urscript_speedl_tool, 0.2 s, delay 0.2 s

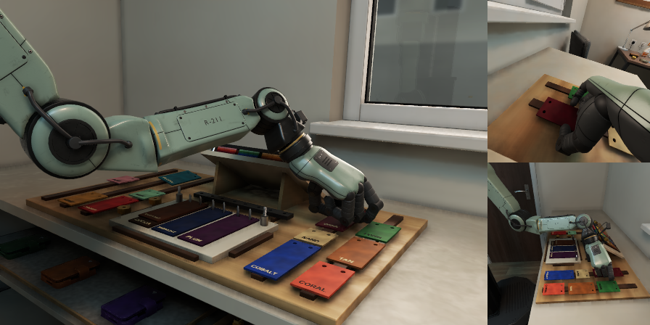R 201 256 741, 22 93 30, 80 0 -60, 29, tips 22 23 130, 22 89 130, 8 52 84, -13 49 75. Camera 277, 0 20 98, 100 -3 0

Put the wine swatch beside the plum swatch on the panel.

speedl(in_tool([0.004, 0.001, -0.007, 0.00, 0.00, 0.00]), a=5)
rq_move(225)
set_thumb([0.000, 0.000, 0.000])
set_index([0.000, 0.000, 0.000])
set_middle([0.000, -0.001, -0.007])
set_ring([0.000, 0.005, -0.005])
